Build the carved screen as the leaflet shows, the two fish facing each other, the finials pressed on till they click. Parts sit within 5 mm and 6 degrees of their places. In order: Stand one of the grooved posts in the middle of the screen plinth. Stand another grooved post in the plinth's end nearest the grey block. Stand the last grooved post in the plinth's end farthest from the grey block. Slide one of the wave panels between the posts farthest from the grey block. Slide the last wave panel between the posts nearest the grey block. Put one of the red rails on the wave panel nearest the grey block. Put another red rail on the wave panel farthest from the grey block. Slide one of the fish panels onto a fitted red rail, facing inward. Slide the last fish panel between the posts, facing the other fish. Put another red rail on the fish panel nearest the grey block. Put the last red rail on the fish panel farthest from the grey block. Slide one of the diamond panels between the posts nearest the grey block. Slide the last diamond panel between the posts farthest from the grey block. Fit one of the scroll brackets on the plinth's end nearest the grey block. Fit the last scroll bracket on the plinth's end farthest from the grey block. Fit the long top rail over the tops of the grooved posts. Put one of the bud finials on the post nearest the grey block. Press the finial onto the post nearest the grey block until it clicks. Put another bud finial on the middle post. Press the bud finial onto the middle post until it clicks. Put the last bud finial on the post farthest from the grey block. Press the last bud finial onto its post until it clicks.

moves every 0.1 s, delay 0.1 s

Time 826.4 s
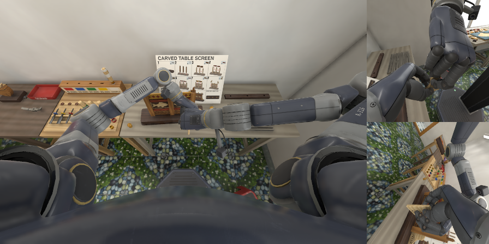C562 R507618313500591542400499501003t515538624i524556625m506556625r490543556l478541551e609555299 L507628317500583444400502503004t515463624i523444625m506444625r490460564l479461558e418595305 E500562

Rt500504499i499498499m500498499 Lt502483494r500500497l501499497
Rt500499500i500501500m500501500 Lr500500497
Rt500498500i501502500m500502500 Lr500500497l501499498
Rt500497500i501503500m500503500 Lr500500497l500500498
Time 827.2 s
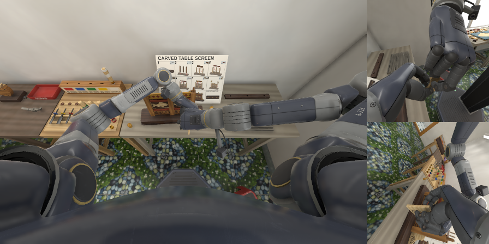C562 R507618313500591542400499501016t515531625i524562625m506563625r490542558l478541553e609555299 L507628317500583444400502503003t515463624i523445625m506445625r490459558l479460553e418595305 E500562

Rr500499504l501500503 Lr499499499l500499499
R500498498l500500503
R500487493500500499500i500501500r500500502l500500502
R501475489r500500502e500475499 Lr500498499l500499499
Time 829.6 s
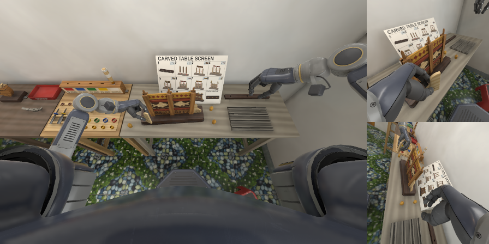C562 R578600340493600505417491556020t515529625i524564625m506564625r490541566l479540559e628554252 L451632331547585476455500411003t515463624i524445625m506445625r490457556l478458551e392605249 E500562

R500499499 L478516523501481500500e507507495
L481518523501481501500
L484519522500483501500
L486520522500484500500
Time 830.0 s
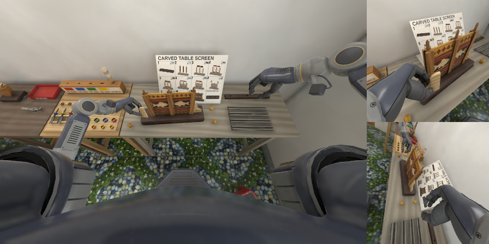C562 R578599340493600505417491556020t515529625i524564625m506564625r490541566l479540559e628554252 L442639342552585490481500402003t515463624i524445625m506445625r490457556l478458551e394608246 E500562

L488522520500486500500
L491522518501487500500
L495521515501490500500
L499521512500493501500
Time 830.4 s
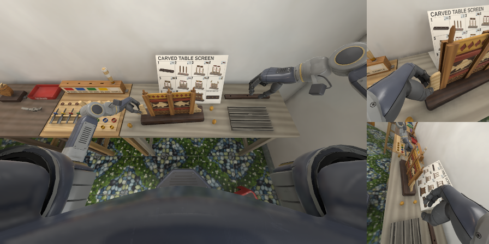C562 R578599340493600505417491556020t515529625i524564625m506564625r490541566l479540559e628554252 L437648352553585501502500400003t515463624i524445625m506445625r490457556l478458551e399612247 E500562

L502518507500496501500
L504513503e503502502
hold
L500501499
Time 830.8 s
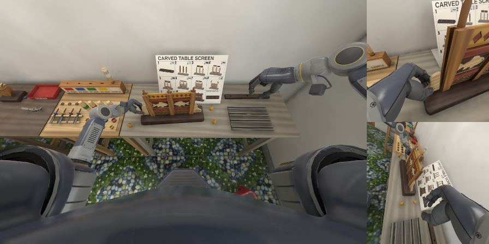C562 R578599340493600505417491556020t515529625i524564625m506564625r490541566l479540559e627554252 L438656355553585503506500400003t515463624i524445625m506445625r490457556l478458551e402614249 E500562

hold
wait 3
L500498500
hold
hold
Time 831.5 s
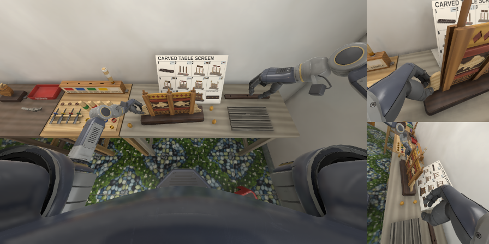C562 R578599340493600505417491556020t515529625i524564625m506564625r490541566l479540559e628554252 L438656355553585503506500400003t515463624i524445625m506445625r490457556l478458551e401614249 E500562

hold
L500500499501500499500
L500502499502501497500
L500502499502502497500
L500502500501502498500
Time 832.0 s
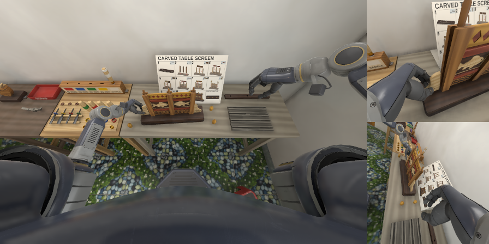C562 R578599340493600505417491556020t515529625i524564625m506564625r490541566l479540559e627554252 L438656355555583504505502400003t515463624i524445625m506445625r490457556l478458551e402615249 E500562

L502501500
L504501499
L505500499t500483494
L505500499
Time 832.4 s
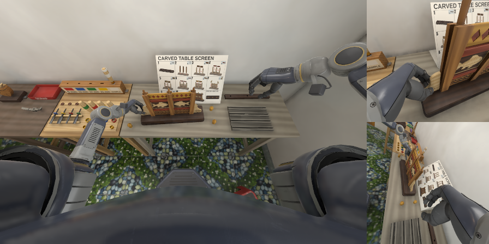C562 R578599340493600505417491556020t515529625i524564625m506564625r490541566l479540559e628554252 L440657355556583504504502400003t515463624i524445625m506445625r490457556l478458551e403615249 E500562

L505500499500500503500
L504501499500500505500
L503501500
L502502499500500502500
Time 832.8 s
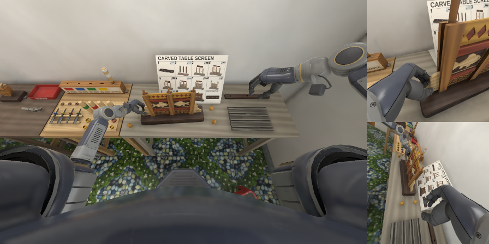C562 R578599340493600505417491556020t515529625i524564625m506564625r490541566l479540559e627554252 L442657355552585504504502400003t515463624i524445625m506445625r490457556l478458551e403616250 E500562

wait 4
L500501499
hold
hold
R508515514501507498500t500497500i500503500m500503500e500500506 Lt500486495i499505498m500507496
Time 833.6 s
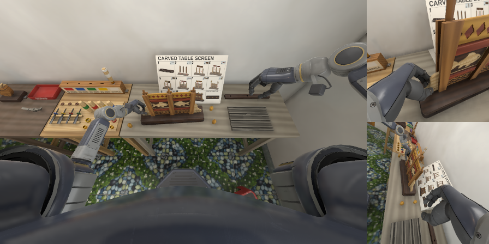C562 R578599340493600505417491556020t515529625i524564625m506564625r490541566l479540559e627554252 L442658355551586504504502400003t515463624i524445625m506445625r490457556l478458551e403616250 E500562

R516531529502514496500t500490500i500509500m500509500e500503513 Lt500495499i500502500m500503499
R519538534502517496500e499506518 Lt500501500i500499500m500499500
R519537534502517496500 L498498499t500502500i500498500m500498500
R519537534503517495500i500502500 L490484498t500503500i500497500m500497500
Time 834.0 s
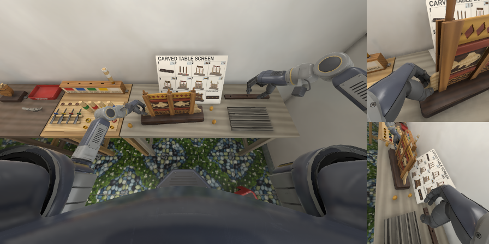C562 R585612352499600507430494571037t515521625i524573625m506573625r490541566l479540559e627556259 L442658355551586504504502400006t515464625i524443625m506444625r490457556l478458551e403616250 E500562

R519536534503517495500 L481468497t500504500i500496500m500496500e485487498
R519536534503517495500 L478462497t500506500i500495500m500494500r500501502l500501501e482484499
R519537534503517495500 L478464497t500504500i500495500m500495500r500502506l501502505e483485500
R519538534503517495500 L482469496502504501500r500501504l500502504e484486501
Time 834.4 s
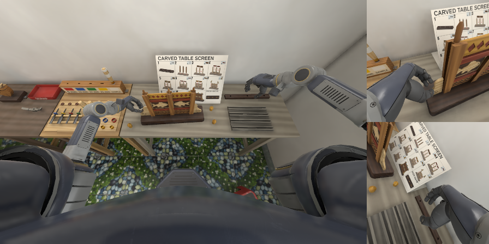C562 R593626365507599510447495584039t515520625i524574625m506573625r490541566l479540559e625558267 L435647355551586504504502400015t515469625i524439625m506439625r490457556l478458551e398612249 E500562

R519537535503517495500 L485473495503508503500m500498500r500503504l501501506
R519536535503517495500e482506540 L488475493504511505500r500502504
R519537535503517495500 L489476492504514507500l501500503
R520537535503517495500 L489477491504515507500r500500502
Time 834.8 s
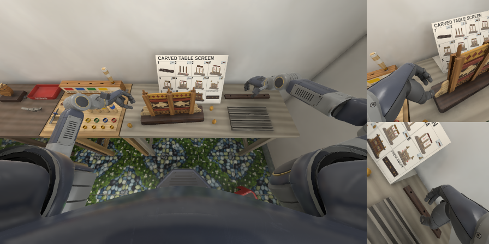C562 R603645382517598510472495596039t515519625i524574625m506573625r490541566l479540559e617563286 L428634352546589502491507401020t515471625i524436625m506436625r490461563l479461558e390604249 E500562

R519536534503517495500 L489477491505515507500r500500502l500500501
R515529528503514496500 L489477491505515507500r500499501
R511521519502510497500 L489477491505516507500r500499501
R507510510 L489476490505516508500
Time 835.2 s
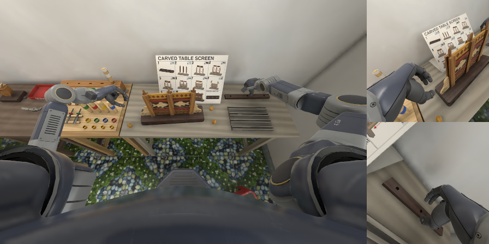C562 R609658394524597508492493599039t515519625i524574625m506573625r490541566l479540559e608571296 L423625349537593499470511405020t515471625i524436625m506436625r490460565l479461559e387599250 E500562

R502502503501502499500 L489476490505516508500e488481505
L490477490505516507500
L489477491505516507500
R500500498 L490477491505516508500
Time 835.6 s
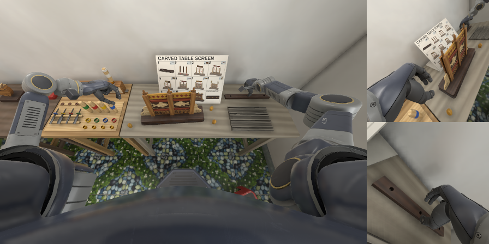C562 R611661397526596508497492600039t515519625i524574625m506573625r490541566l479540559e605574299 L418615345526597499447513416020t515471625i524436625m506435625r490460566l479461559e382592252 E500562

L490477491505516508500
L489478490505516507500
L489478490505515507500e492481504
L492482492504512506500e494485504
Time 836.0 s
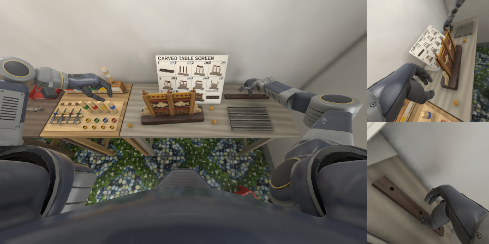C562 R611661397526596508497492600039t515519625i524574625m506573625r490541566l479540559e605574299 L412604341513599503425512435020t515471625i524436625m506435625r490460566l479461559e378583254 E500562

L494487494503509505500e496489504
R500499499 L497493496e498494504
hold
hold
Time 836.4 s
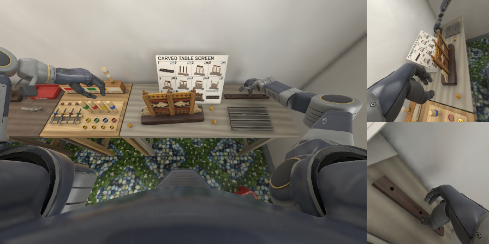C562 R611661397526596508497492600039t515519625i524574625m506573625r490541566l479540559e605574299 L410599339507600505417509444020t515471625i524436625m506435625r490460566l479461559e377580254 E500562

hold
L501500499500500500500
hold
hold
L501499499
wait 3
L507516488499497495500t500494500i500505500m500504500
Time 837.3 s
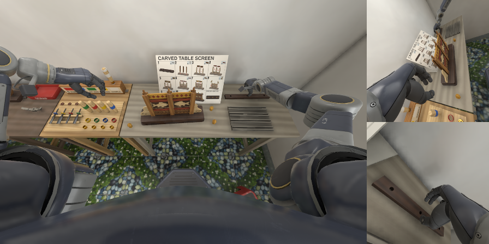C562 R611661397526596508497492600039t515519625i524574625m506573625r490541566l479540559e605574299 L410599339508600505418509444020t515471625i524436625m506435625r490460566l479461559e377580255 E500562

L514532480499494489500
L514539487499492487500t500494500i500505500m500504500e518537477
L511540499499492488500t500494500i500505500m500504500e518531488
L509541505498493488500t500494500i500505500m500504500e519529494
